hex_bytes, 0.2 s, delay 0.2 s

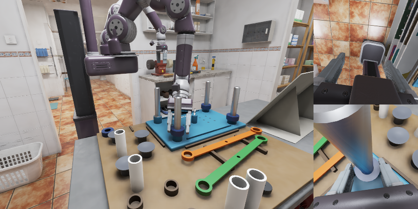R 74 268 488, -14 72 -68, -98 -1 19, 57. L 36 55 1195, 0 100 0, 43 0 -90, 94. Base. Camera 1192, -1 32 95, 100 2 0

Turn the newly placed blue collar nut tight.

81C86582A8318107CA66E800800800800800800000800800800
